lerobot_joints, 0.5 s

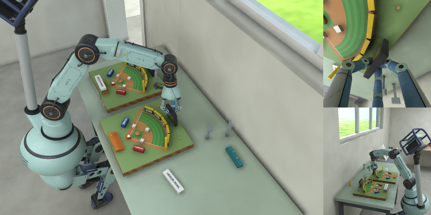R joints 41 20 78 -4 68 -25, 397 -386 103, -7 -20 -98, 97 -23 -3, 11, tips 0 -20 147, 7 7 144, -7 7 143. Torso joints 109. Base. Camera -220 -1094 1154, 41 53 -74, 78 -62 -1
{"j1.pos": 40.8, "j2.pos": 20.0, "j3.pos": 78.4, "j4.pos": -4.1, "j5.pos": 67.9, "j6.pos": -25.3, "grip.pos": 8, "thumb_x.pos": 0.0, "thumb_y.pos": -19.8, "thumb_z.pos": 146.8, "index_x.pos": 6.9, "index_y.pos": 7.4, "index_z.pos": 143.7, "middle_x.pos": -6.8, "middle_y.pos": 7.4, "middle_z.pos": 143.4, "t1.pos": 108.8, "forward.pos": 0.0, "left.pos": 0.0, "turn_left.pos": 0.0}

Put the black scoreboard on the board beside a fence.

{"j1.pos": 40.6, "j2.pos": 20.3, "j3.pos": 79.1, "j4.pos": -4.2, "j5.pos": 66.9, "j6.pos": -25.0, "grip.pos": 0, "thumb_x.pos": 0.0, "thumb_y.pos": -9.2, "thumb_z.pos": 141.6, "index_x.pos": 2.5, "index_y.pos": 1.4, "index_z.pos": 140.6, "middle_x.pos": -2.3, "middle_y.pos": 1.4, "middle_z.pos": 140.3, "t1.pos": 108.8, "forward.pos": 0.0, "left.pos": -0.1, "turn_left.pos": 0.0}
